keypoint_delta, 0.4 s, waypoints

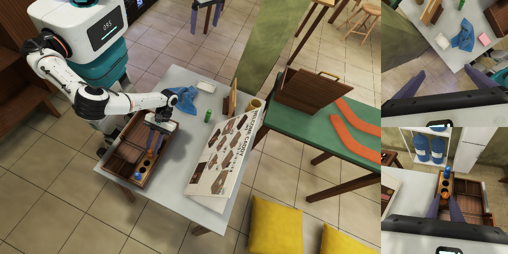R -92 841 363, -26 77 -59, -91 0 41, 27. L 129 596 938, 0 100 0, -81 0 -58, 128. Base. Camera 935, 9 86 51, 99 -10 0

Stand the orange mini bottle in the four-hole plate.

R499509500498499502506499498
